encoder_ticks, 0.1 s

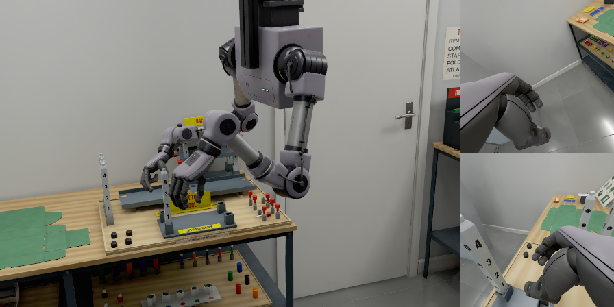R joints -26 25 122 40 -47 29, 372 -255 1013, 8 60 -79, 99 -17 -3, 37, tips 15 21 124, 23 73 126, 5 73 125, -11 40 66, -27 38 60. L joints 13 12 127 11 -102 7, 480 310 1185, 0 0 -100, -100 0 0, 38, tips 15 -21 124, 23 -73 125, 5 -73 125, -13 -74 122, -34 -74 109. Torso joints 661. Base. Camera 978 1534 1738, -43 -85 -31, -88 47 -4
1757,2329,3436,2503,1511,2382,37,15,21,124,23,73,126,5,73,125,-11,40,66,-27,38,60,2198,2187,3489,2176,887,2130,38,15,-21,124,23,-73,125,5,-73,125,-13,-74,122,-34,-74,109,661,0,0,2048

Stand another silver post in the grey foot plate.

1807,2457,3352,2660,1502,2343,38,15,21,124,22,73,125,5,73,125,-12,40,66,-27,38,59,2197,2187,3489,2175,887,2130,38,15,-20,124,23,-73,125,5,-73,125,-14,-74,122,-34,-74,109,661,0,0,2048
